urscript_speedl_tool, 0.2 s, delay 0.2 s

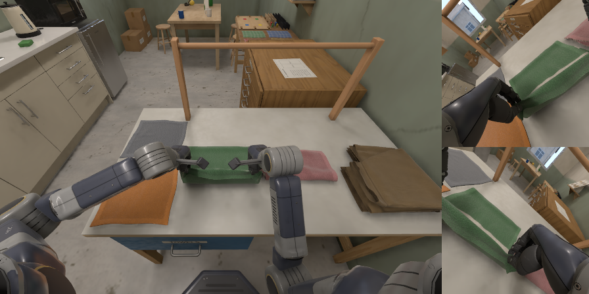R 112 511 356, 0 100 5, -9 -5 99, 0, tips 16 32 124, 21 46 124, 4 44 123, -13 47 121, -27 49 109. L -123 511 354, 0 100 3, -8 3 -100, 0, tips 17 -42 123, 22 -57 126, 6 -55 126, -13 -48 121, -27 -50 109. Base. Head 0 48. Camera 1418, 0 74 67, 100 0 0

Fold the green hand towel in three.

speedl(in_tool([-0.004, 0.093, 0.004, -0.06, -0.01, 0.00]), a=5) # right
rq_move(255) # right
set_thumb([0.000, 0.000, 0.000]) # right
set_index([0.000, 0.000, 0.000]) # right
set_middle([0.000, 0.000, 0.000]) # right
set_ring([0.000, 0.000, 0.000]) # right
set_little([0.000, 0.000, 0.000]) # right
speedl(in_tool([-0.007, -0.091, -0.001, 0.03, 0.00, -0.01]), a=5) # left
rq_move(255) # left
set_thumb([0.000, 0.000, 0.000]) # left
set_index([0.000, 0.000, 0.000]) # left
set_middle([0.000, 0.000, 0.000]) # left
set_ring([0.000, 0.000, 0.000]) # left
set_little([0.000, 0.000, 0.000]) # left
set_base([0.000, 0.000, 0.00])
set_head([0.00, 0.00])
